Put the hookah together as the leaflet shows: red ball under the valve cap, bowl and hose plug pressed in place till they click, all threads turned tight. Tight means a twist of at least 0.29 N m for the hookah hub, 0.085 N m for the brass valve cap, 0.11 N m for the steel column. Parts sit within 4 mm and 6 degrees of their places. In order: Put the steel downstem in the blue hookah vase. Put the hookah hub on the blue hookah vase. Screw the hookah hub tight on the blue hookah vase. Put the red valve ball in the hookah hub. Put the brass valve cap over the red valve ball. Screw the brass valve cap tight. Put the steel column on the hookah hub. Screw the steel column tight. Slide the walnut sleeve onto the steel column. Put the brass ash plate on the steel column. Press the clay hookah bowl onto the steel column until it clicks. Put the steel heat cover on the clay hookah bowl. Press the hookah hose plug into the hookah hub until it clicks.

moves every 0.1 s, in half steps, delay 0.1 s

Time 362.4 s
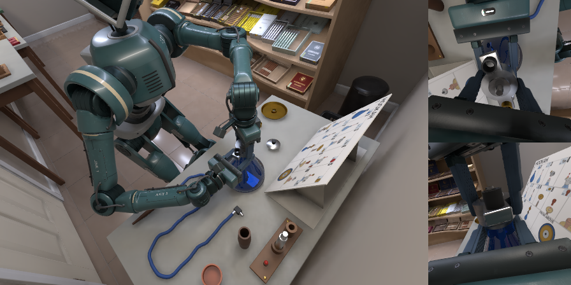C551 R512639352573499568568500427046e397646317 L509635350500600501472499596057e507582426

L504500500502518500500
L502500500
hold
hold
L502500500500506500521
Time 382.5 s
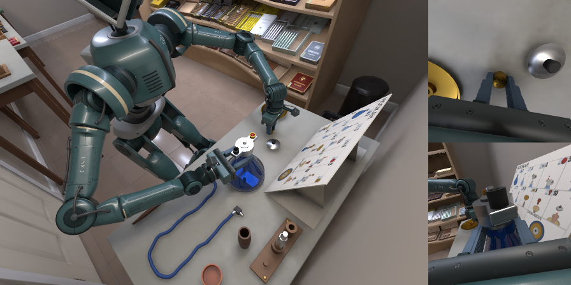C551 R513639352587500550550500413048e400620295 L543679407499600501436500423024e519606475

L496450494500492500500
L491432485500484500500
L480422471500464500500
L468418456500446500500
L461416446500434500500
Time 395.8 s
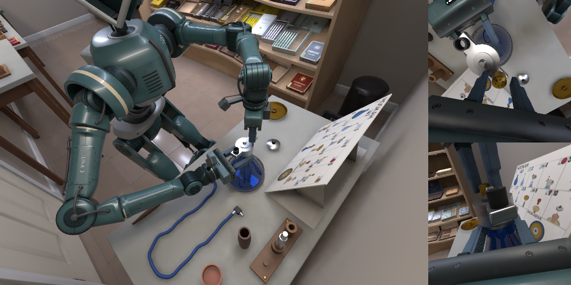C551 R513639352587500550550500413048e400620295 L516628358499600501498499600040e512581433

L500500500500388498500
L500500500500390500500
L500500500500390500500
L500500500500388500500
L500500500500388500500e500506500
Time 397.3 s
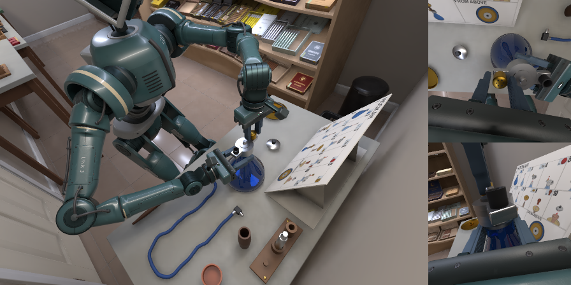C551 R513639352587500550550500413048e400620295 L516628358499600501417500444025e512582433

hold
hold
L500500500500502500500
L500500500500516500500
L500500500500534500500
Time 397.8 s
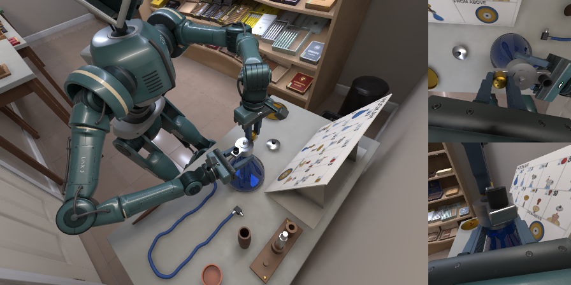C551 R513639352587500550550500413048e400620295 L516628358499600501416500446024e512582432

L500500500500564500500
L500500500500588500500
L500500500500604500500
L500500500500610500500
L500500500500612500500
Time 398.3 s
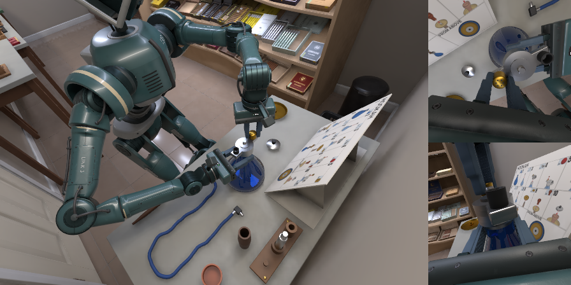C551 R513639352587500550550500413048e400620295 L516628358500600501401500516024e512581432

L500500500500612502500
L500500500500612502500
L500500500500614500500
L500500500500612500500
L500500502500612502500
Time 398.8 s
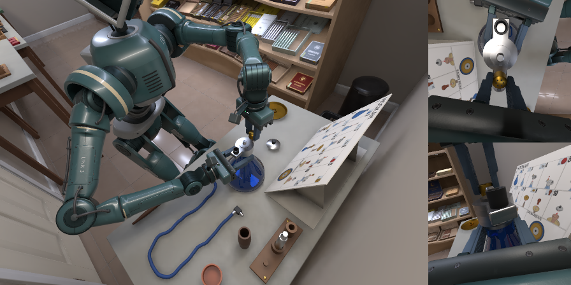C551 R513639352587500550550500413048e400620295 L516628358500600501465499594024e512581433

L500500502500612502500
L498500502500612500500
L498500502500612500500
L500500500500608502500
L500500500500594502500
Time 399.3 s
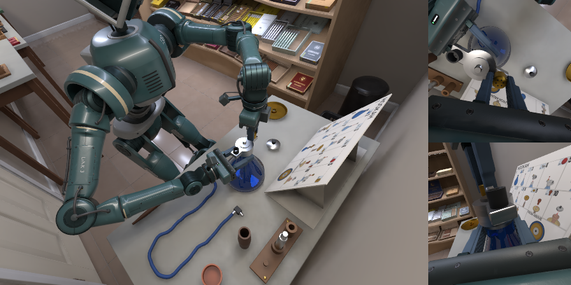C551 R513639352586500550550500414048e400619295 L516628358500600501562500578024e512581433

L498500502500580500500
L500500502500562500500
L500500502500544502500
L500500502500530500500
L500500500500520500500
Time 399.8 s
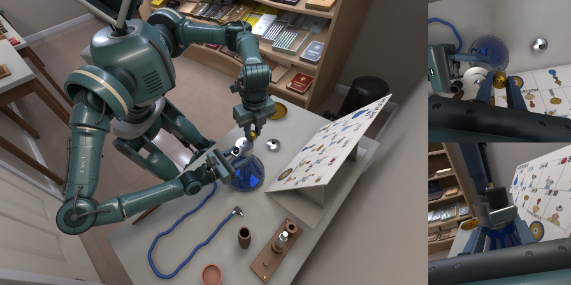C551 R513639352587500550550500413048e399620296 L516628358499600501595500530024e512581433

hold
hold
L500500500500502500524
hold
hold
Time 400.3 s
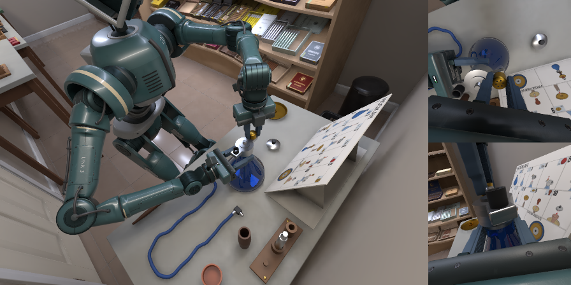C551 R513639352587500550550500413048e399620296 L516628358500600501597500524031e512580433

hold
hold
hold
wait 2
R500500500498500500528
hold
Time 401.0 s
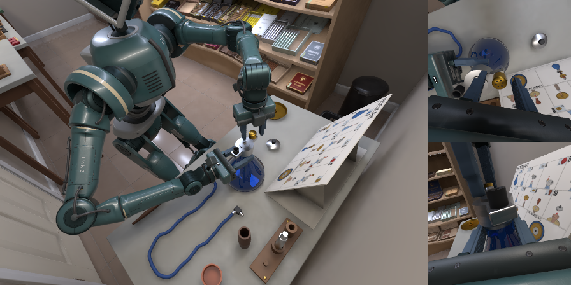C551 R513639352587500550550500413048e399620296 L516628358499600501597500523048e512580433

R500500500
hold
hold
hold
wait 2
R492498496502500502500 L500488500
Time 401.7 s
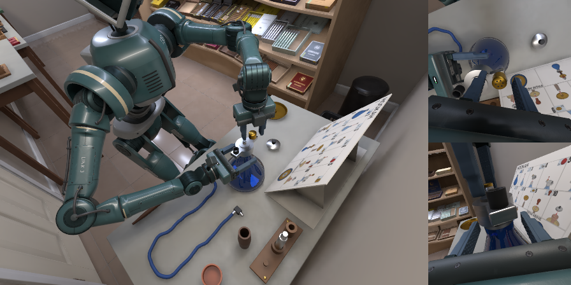C551 R513639352587500550550499413076e399620295 L516628358499600501597500524048e512580433

R481496489 L500474500
R465494480 L500452500
R451490471 L500436500500498500500
R448488467494502498500 L500434500498494498500e494472496
R454488463486504499468 L502440500494488496528
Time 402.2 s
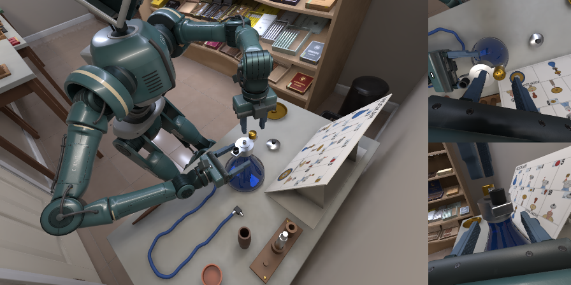C551 R505637347587501550550500413076e391610293 L516617358500600501597500525048e511574432

R474490463472506498500 L504458500486476493500
R492492462458508500500 L506476502478462493500
R512496461444510501500 L508496502470450494500
R528496461434510502500 L508510502462442498500
R538496462426508506500 L508522502456434506500
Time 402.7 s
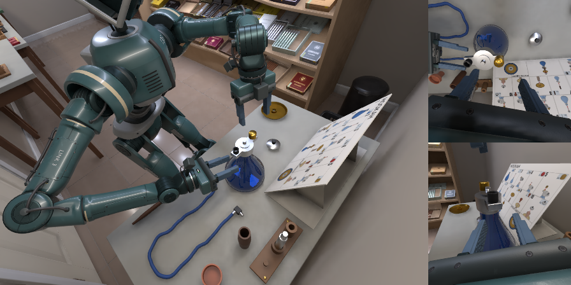C551 R502635337590517540544467416044e385603292 L517610359508598483584502555076e516574443

R542498458421506512500 L508526504449432513500
R547496452419500516500 L506526504447434523500
R547496452419494520500 L504526504444436533500
R543498452422488526500 L502528502446440541500
R539500450426484532500 L498528502447446549500
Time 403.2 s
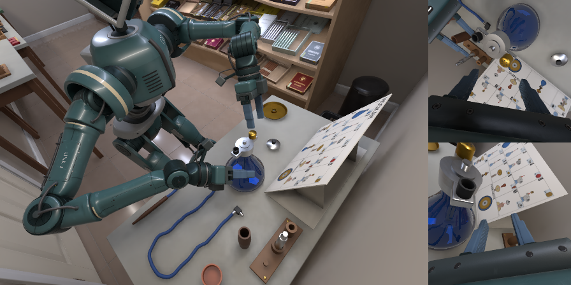C551 R514634325585550515551425459044e398609291 L519617359513583445534548581076e522591464

R535498448430478536500 L496528504449454555500
R531498446434472540500 L496530504451458561500e477602563
R527498443441466545500 L494532506454464568500
R525498439449460549500 L490534505456470572500
R521496437457454552500 L488534505460476576500
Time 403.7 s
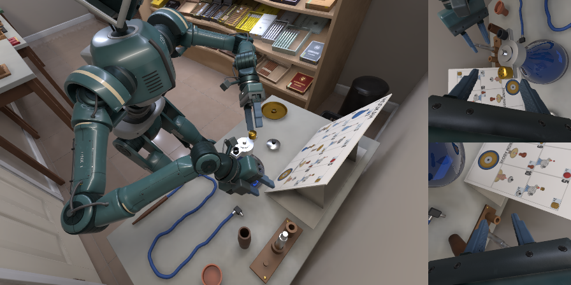C551 R522633311560580495579442520044e422606292 L517624360502555416466579551076e515617480

R519496437463450552500 L488534505464482580500
R517496437473446553500 L488534507467490582500
R516496435485442553500 L488534507469496584500
R513496441495446546500 L490528507476500579500
R511496451502454534500 L490524507482504569500
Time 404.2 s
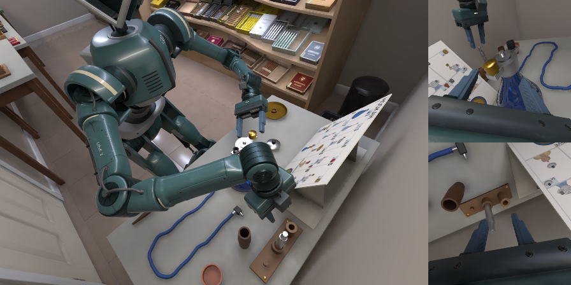C551 R528632294520598494572490569044e446595300 L513633362484520403411540523076e501636487

R508496458504462528500 L490520505485506559500
R506498468505470522500 L492516504487506545500
R503498478505478514500 L496510504492506534500
R501500486 L498504502497504518500
R500500494500498502500 L498500500
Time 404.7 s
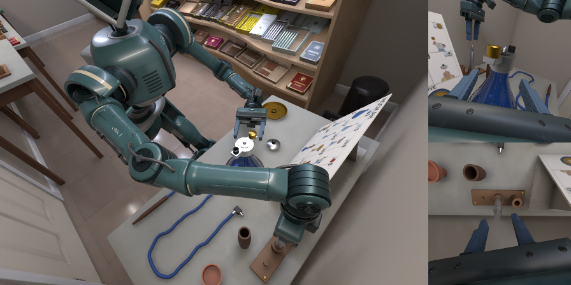C551 R529631286500600502549498587044e460587311 L512637364475500403403500525076e493644484

hold
hold
R500522498 L493506480
R500544498498500498500 L488510459500500498500
R498556498 L487510451
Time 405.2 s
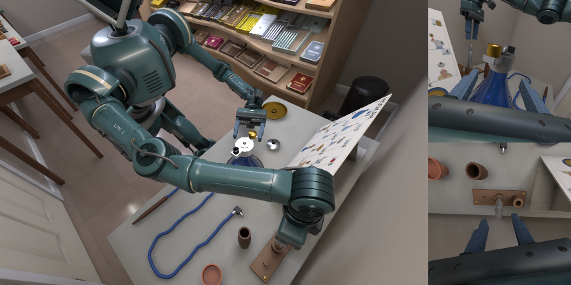C551 R530634286500600502549499587044e459589310 L510638361474500403403500526076e493645481

R498552498 L489508453
R500550500 L488508455
R500552500 L490508457
R502550500 L492506468
R502546500 L495504480
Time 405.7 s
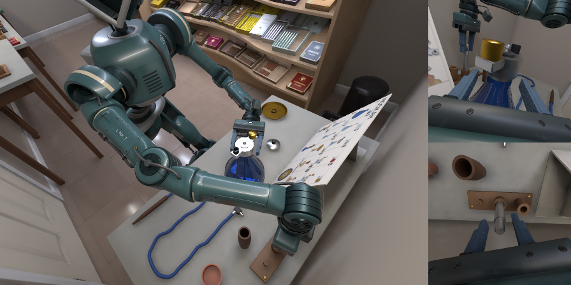C551 R529649285500600501549499587044e459596311 L507640349474500403403501526076e493646471

R500534502 L498502492
R500522500
R500510498
L500500500
hold
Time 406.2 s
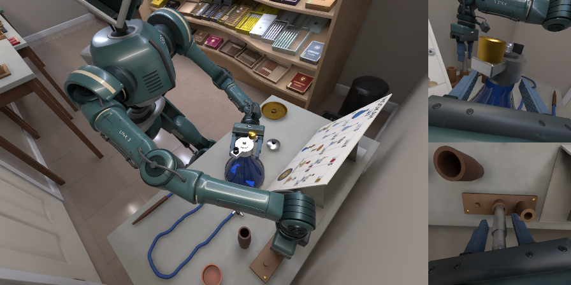C551 R530656286500600501549499587044e459598312 L507641347474500403403501526076e493646470

hold
R500498500500500500460 L500500500500500500460
R500500500500500500460 L500500500500500500460
R500500500500500500460 L500500500500500500460
L500500500500500500460
L500500500500500500460
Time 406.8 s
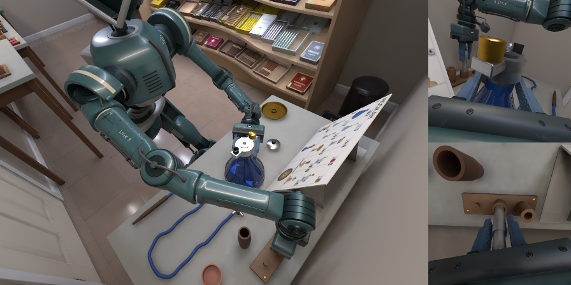C551 R530656286500600501549499587022e459598312 L507641347474500403403501526052e493646470

L500500500500500500460
L500502500500500500490
L500502500500500498490
L500502500500500498490
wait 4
R500490500
R500478500
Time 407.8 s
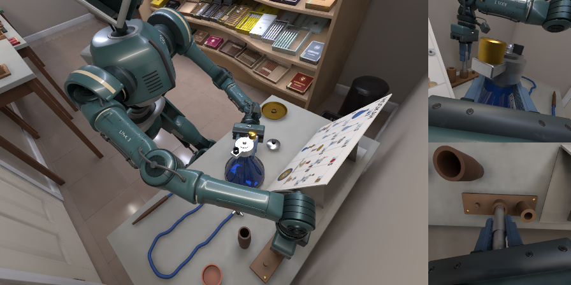C551 R530655286500600501549499587021e459598312 L507640347474500403403500526046e493646469

R500458500
R500440502
R498432508500496500500
R495430518500492500500
R490430536500484500500
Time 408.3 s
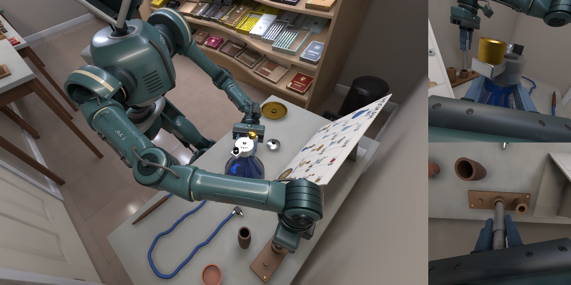C551 R529640287501600501547499588021e457592308 L507640347474500403403500526046e493646469

R485430553500478500500
R480434567500472502500
R480434575502468502500
R478434579502464500500e483462485 Le500500498
R478434581500464500500e483442487
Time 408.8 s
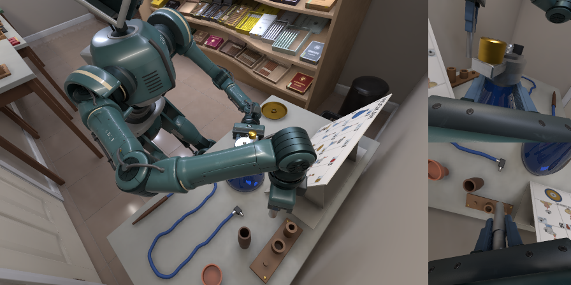C551 R524621305501600500521500598021e451586303 L507640347474500403403500526046e493646469

R476440581500464500500e484440491
R475446585502464502500e494454500 L500502500502500498500
R475452585502464502500e496456504
R477454587502462500500e504462508
R475460587502462500500e507472510
